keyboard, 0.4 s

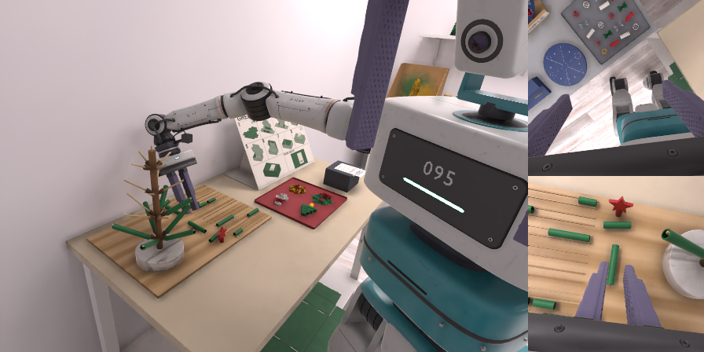R -181 508 799, 39 87 -30, -58 -2 -81, 22. L 120 79 196, 0 100 0, -42 0 91, 128. Base. Camera 581, 3 43 90, 100 -8 0

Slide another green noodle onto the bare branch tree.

R> d1 f13 w2 e1 l1
